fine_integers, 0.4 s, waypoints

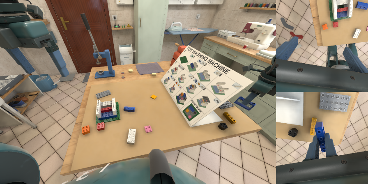R 526 -445 134, 1 0 -100, 68 -74 1, 14. L 333 328 336, 0 0 -100, 0 -100 0, 110. Base. Camera 112 14 488, 74 12 -66, 16 -99 0
52584,-44525,13433,29229,11367,92,1449,33335,32830,33600,-31412,-20,-10,11000,0,0,0

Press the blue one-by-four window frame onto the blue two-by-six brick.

48834,-42693,27781,29255,11379,27,48,33335,32827,33604,-31412,-20,-14,11000,22,-8,4
